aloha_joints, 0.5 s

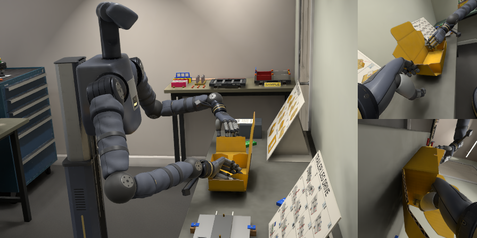R joints 15 46 -52 114 14 -17 -42, 498 -96 42, 88 7 -48, -6 100 5, 0, tips 14 40 124, 21 54 125, 4 52 125, -13 52 121, -27 50 110. L joints 8 44 -8 103 95 -68 -43, 456 217 93, -3 -42 -91, -52 79 -34, 50, tips 15 -14 124, 21 -79 126, 4 -79 126, -13 -80 121, -28 -82 109. Torso joints 713. Base. Camera 447 -1646 736, -9 96 -28, 100 8 -6
[0.142, 0.775, -0.141, 1.805, 1.658, -1.192, -0.756, 0.52, 0.015, -0.014, 0.124, 0.021, -0.079, 0.126, 0.004, -0.079, 0.126, -0.013, -0.080, 0.121, -0.028, -0.082, 0.109, 0.267, 0.804, -0.912, 1.985, 0.248, -0.303, -0.739, 0.00, 0.014, 0.040, 0.124, 0.021, 0.054, 0.125, 0.004, 0.052, 0.125, -0.013, 0.052, 0.121, -0.027, 0.050, 0.110, 0.713, 0.000, 0.000, 0.000]

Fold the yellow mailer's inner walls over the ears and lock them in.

[0.268, 0.656, -0.313, 1.874, 1.546, -1.181, -0.692, 0.52, 0.015, -0.014, 0.124, 0.021, -0.080, 0.125, 0.004, -0.079, 0.126, -0.013, -0.080, 0.121, -0.028, -0.082, 0.109, 0.275, 0.805, -0.927, 1.968, 0.262, -0.297, -0.737, 0.00, 0.017, 0.061, 0.115, 0.020, 0.045, 0.121, 0.005, 0.046, 0.122, -0.011, 0.048, 0.120, -0.027, 0.051, 0.110, 0.713, 0.000, 0.000, 0.000]
